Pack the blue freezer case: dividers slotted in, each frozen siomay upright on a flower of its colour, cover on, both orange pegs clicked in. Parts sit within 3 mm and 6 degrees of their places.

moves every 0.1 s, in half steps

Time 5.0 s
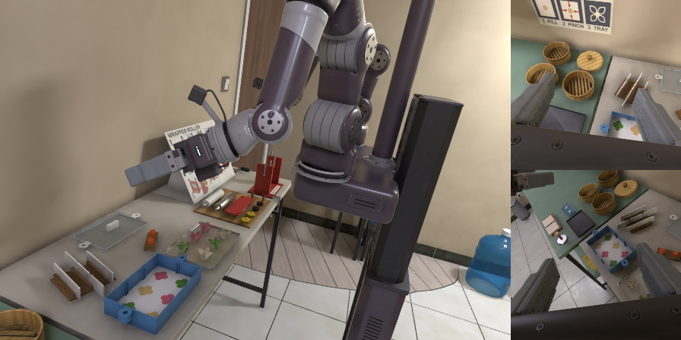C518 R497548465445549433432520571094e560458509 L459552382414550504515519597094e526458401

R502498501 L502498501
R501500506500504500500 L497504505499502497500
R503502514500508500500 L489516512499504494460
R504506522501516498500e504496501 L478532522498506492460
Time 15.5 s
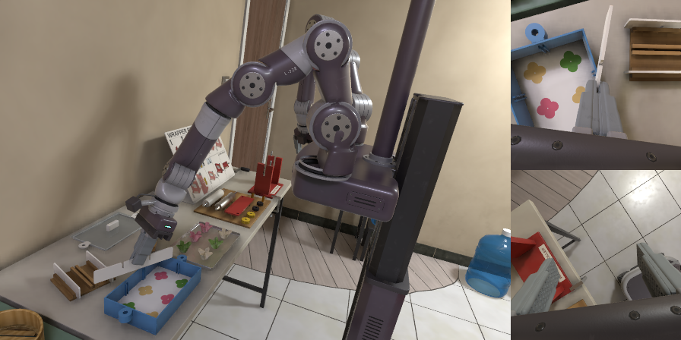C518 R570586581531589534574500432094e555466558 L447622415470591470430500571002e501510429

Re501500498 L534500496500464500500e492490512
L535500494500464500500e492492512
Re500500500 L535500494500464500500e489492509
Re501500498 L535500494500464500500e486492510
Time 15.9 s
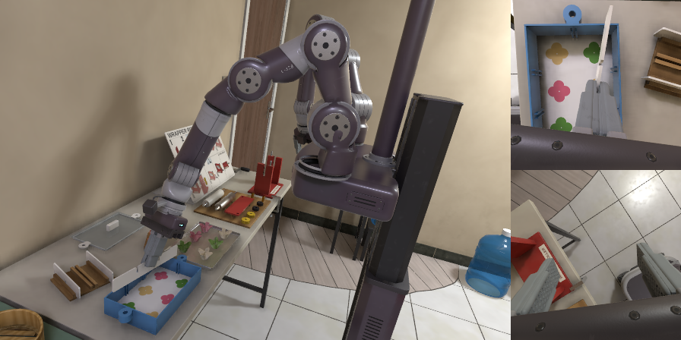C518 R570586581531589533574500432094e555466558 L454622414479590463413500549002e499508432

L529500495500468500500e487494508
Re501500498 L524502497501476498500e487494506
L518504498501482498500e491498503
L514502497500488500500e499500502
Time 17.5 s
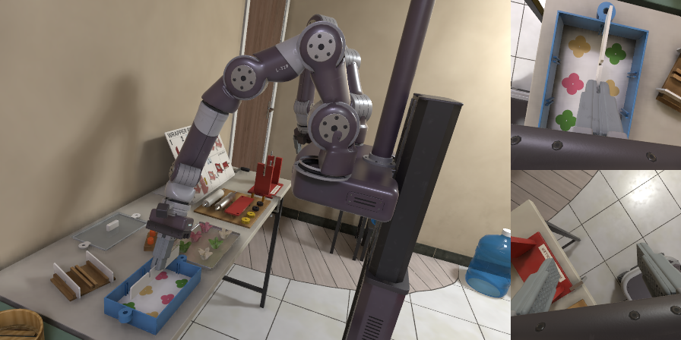C518 R570586581531589533574500432094e555466558 L459623413487590460405500532002e497507433

L503506499
L503508499
L503510499500502500500
L503510499
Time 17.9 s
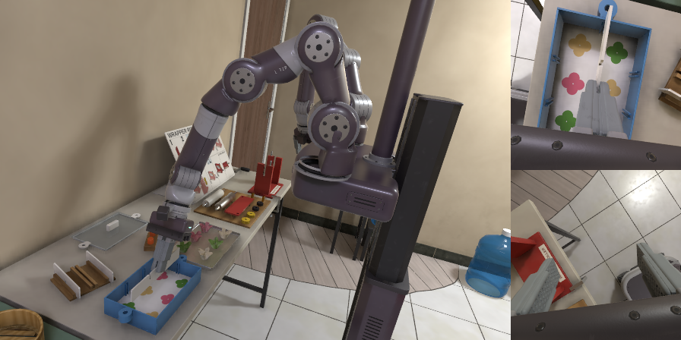C518 R570586581531589533574500432094e555466558 L460625413487590460405500532002e497509433

L504508498
L504508498e494504501
L501510498e490504501
L500510500e491506503
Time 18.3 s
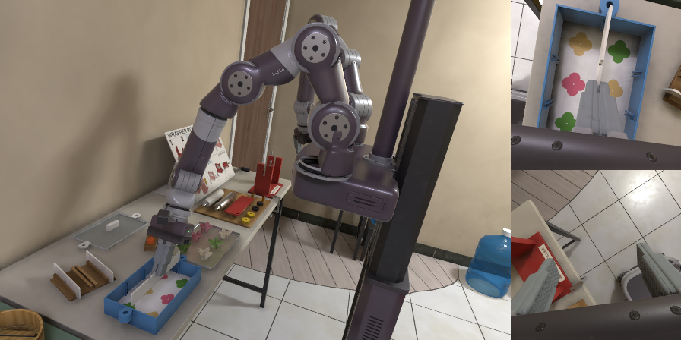C518 R570586581531589533574500432094e555466558 L460627413486590460406500533002e495511433

L503510499e496508502
L503512499499500502500e501512503
L503512499e499514504
L503512499
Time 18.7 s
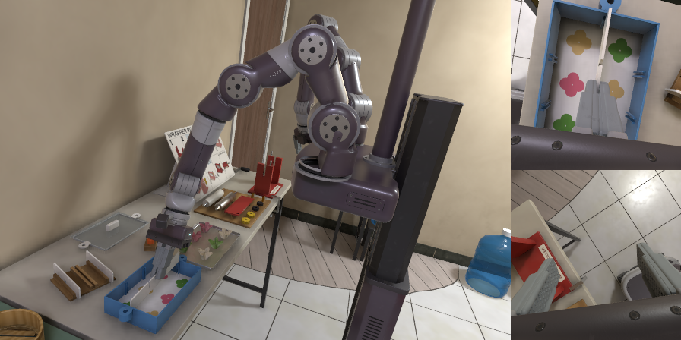C518 R570586581531589534574500432094e555466557 L460629413486591460406500533002e494512433

L503512499
L502512501
L502510501
L501498498500500500500
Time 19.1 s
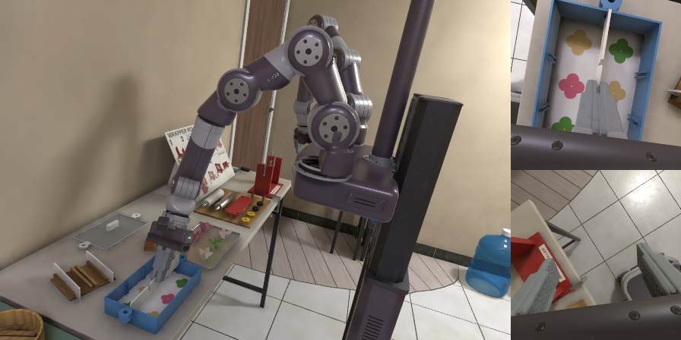C518 R570586581531589533574500432094e555466557 L460631413486590458406500533002e494515434

L503496499503500499500
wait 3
L501498498
hold
L500500500
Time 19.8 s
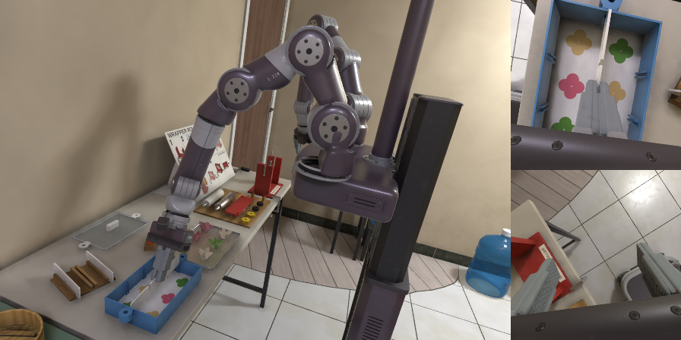C518 R570586581531589533574500432094e555466557 L460631413486590459406500533002e494514433

L502504501
L503508499
L503510499
L501512498
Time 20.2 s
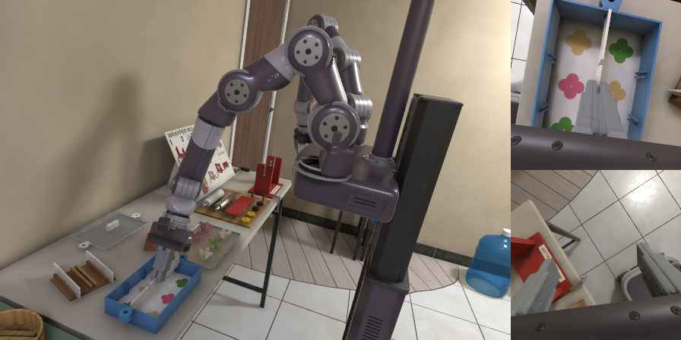C518 R570586581530589533574500432094e555466557 L460632413485590458405500533002e494515434

L501498498
L501496498
hold
hold
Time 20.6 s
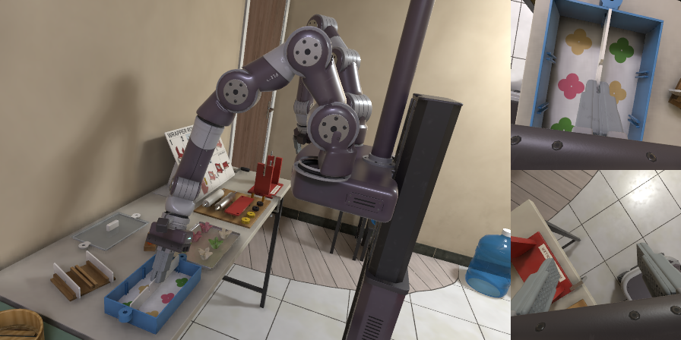C518 R570586581531589534574500432094e555466557 L459632413486590459406500533002e494515433

hold
hold
hold
L503500499
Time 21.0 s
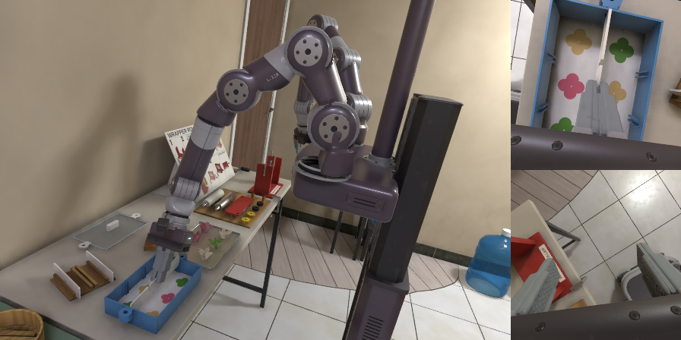C518 R570586581531589533574500432094e555466557 L460632413486590459406500533002e494515433

L503504499
L503506499
L501506498
hold
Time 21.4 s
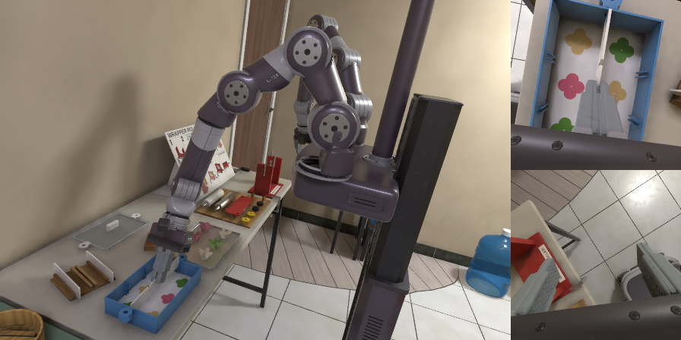C518 R570586581531589533574500432094e555466557 L460632413485590458405500533002e494516434

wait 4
L501506498
L501510498
L501514498
L501514498
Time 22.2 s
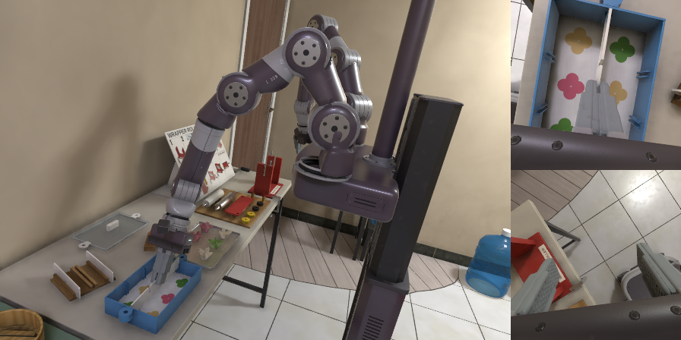C518 R570586581531589533574500432094e555466557 L460633413486590459406500533002e494517434

L501512498
L501508498
L503506499
L503508499
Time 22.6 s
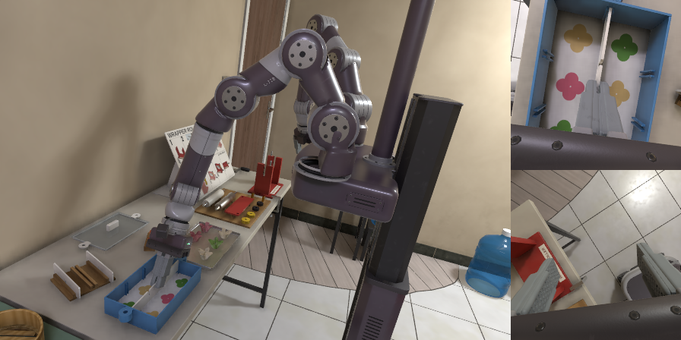C518 R570586581531589534574500432094e555466557 L460636413486590459405500533002e493518434

L503508499
L501508498
L501508498
hold
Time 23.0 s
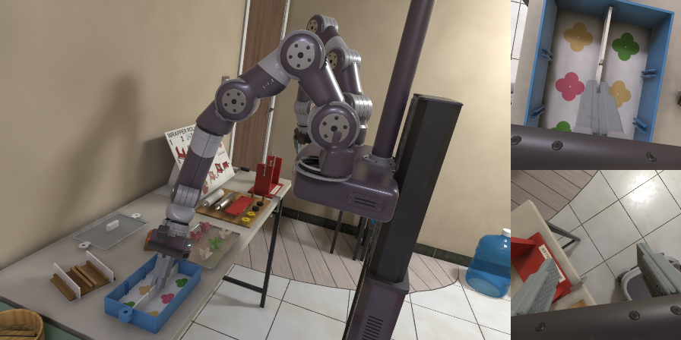C518 R570586582531589533574500432094e555466557 L460637413486590458405500533002e493520434

hold
hold
L502506497
L502510497
hold
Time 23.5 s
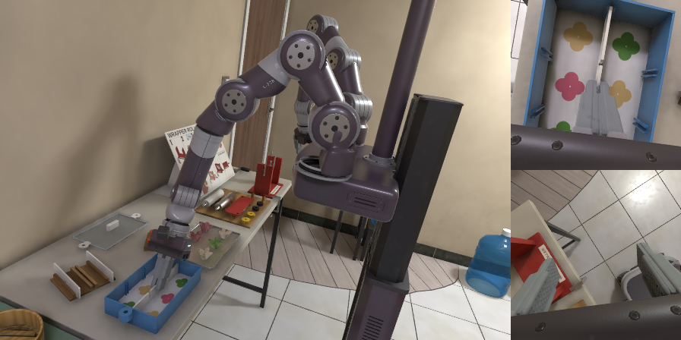C518 R571586582530589533574500432094e555466557 L460637413485590459405500533002e493520434

hold
hold
L499500497500500500500
hold
hold
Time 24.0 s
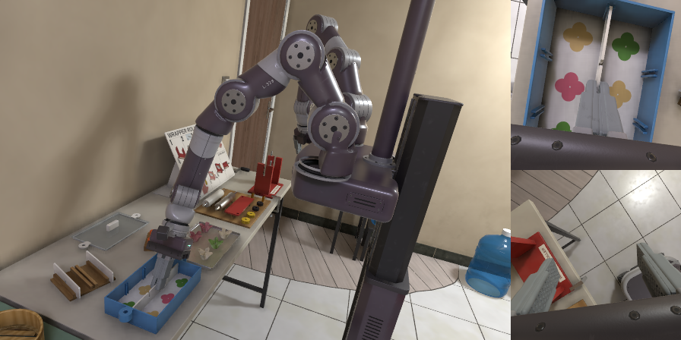C518 R570586581531589533574500432094e555466557 L460637413486590459405500533002e493520434

hold
hold
L501498498
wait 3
L503498499500500500516
hold
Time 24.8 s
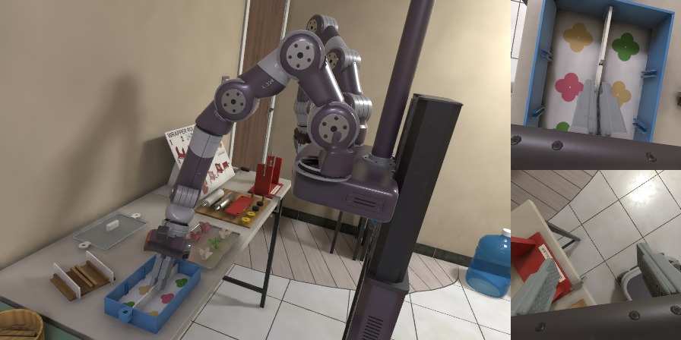C518 R570586581531589533574500432094e555466557 L460637413486590459405500533018e493520434

hold
L501500498
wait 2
L503490499503500499500
L503476499
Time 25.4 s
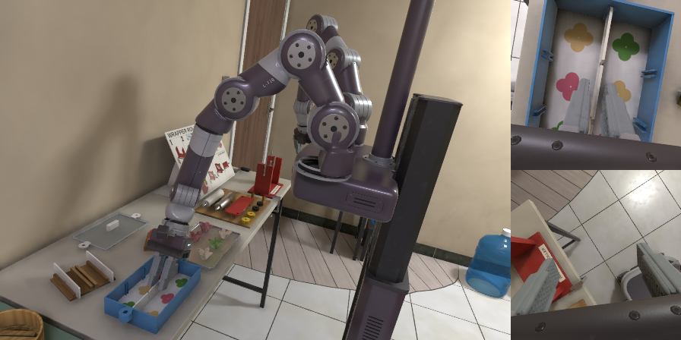C518 R570586581531589533574500432094e555466557 L460636413486590460405500533018e493519434

L501456498501502498500
L497440501500506500500
L486444503500518500500
L477458506500530500500
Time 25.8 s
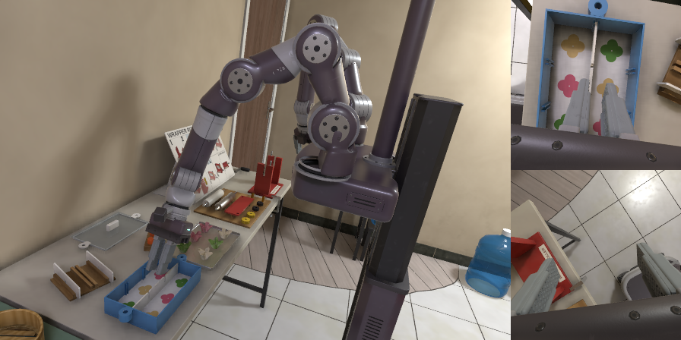C518 R570586581531589533574500432094e555466557 L457625414482591462409500542018e495509433

L470474509498534499500
L469484511498534499500
L469490511500534500500
L470492509502536501504
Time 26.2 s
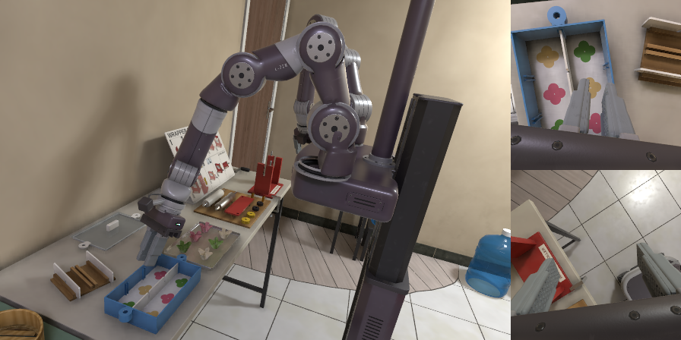C518 R570586581531589533574500432094e555466557 L450622416473591467423500564018e496506432

L470492509500536500500
L472494510500536500500
L471498512500536500500
L471498512500534500500
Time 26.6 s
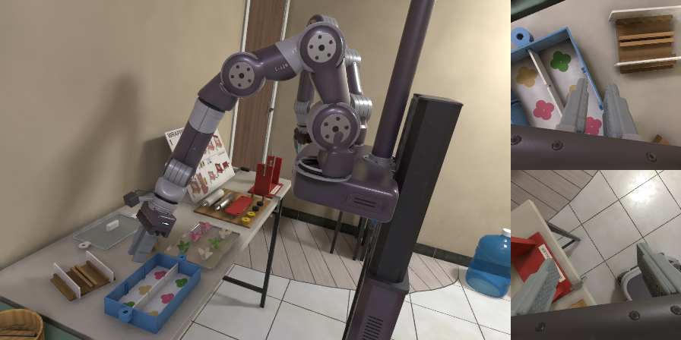C518 R570586581531589533574500432094e555466557 L444621419466591476443501582022e495506431

L471498512502534501500
L471496512501536503500
L472498510499536502500
L472496510500534500500
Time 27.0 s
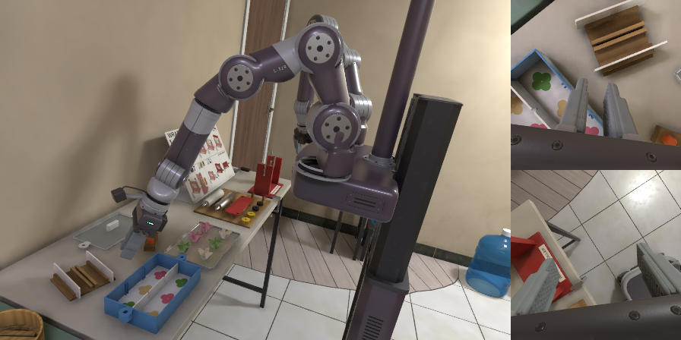C518 R570586581531589534574500432094e555466557 L437621421460591486467501595022e494507429

L473498511500534500500
L471498512500536500500
L472498513500536500500
L473496511502534501500
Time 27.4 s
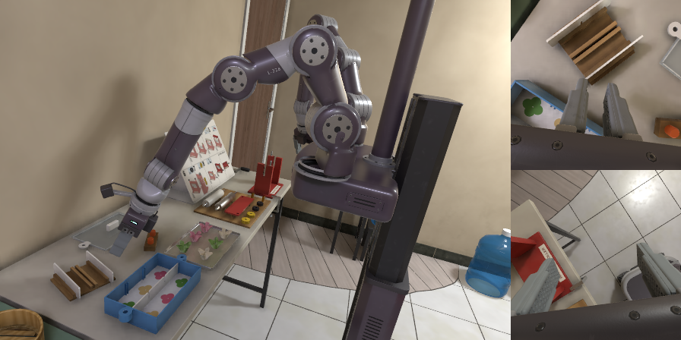C518 R570586581531589533574500432094e555466557 L430621424458591497494501600022e491508427

L473496511502536501500
L473498511500536500500
L473500511500534500500
L473500511500534500500
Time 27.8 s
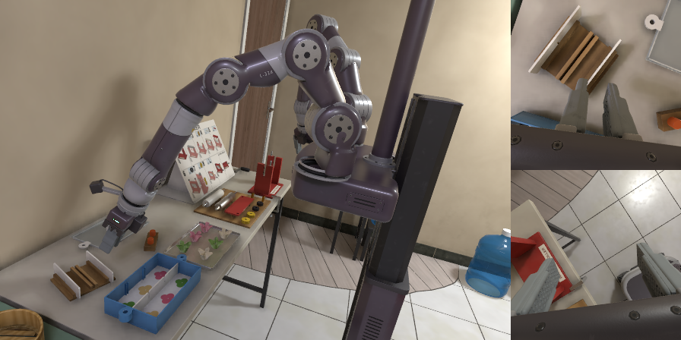C518 R570586581531589534574500432094e555466557 L424621427459591508520500598022e487510424

L473500511500536500500
L473502511500536500500
L473504511502536501500
L475506512502534501500
